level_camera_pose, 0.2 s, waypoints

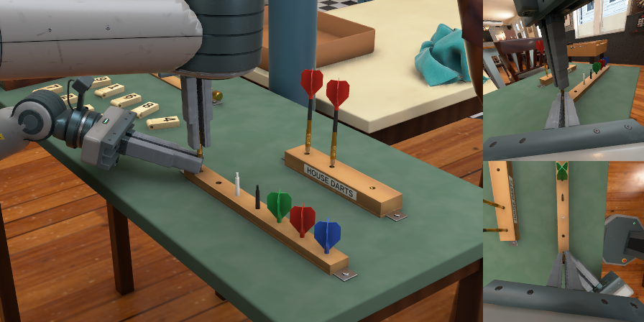R -76 509 1124, 1 100 -1, -89 0 -45, 7. L -85 551 1126, 95 26 -16, -16 -1 -99, 6. Base. Camera 1432, -1 44 90, 100 2 0
R481627531501600499411500455007 L479638531595526484484499401006 B500500500

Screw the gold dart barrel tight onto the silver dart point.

R481627531500600499410500457004 L479638532595526484484499401000
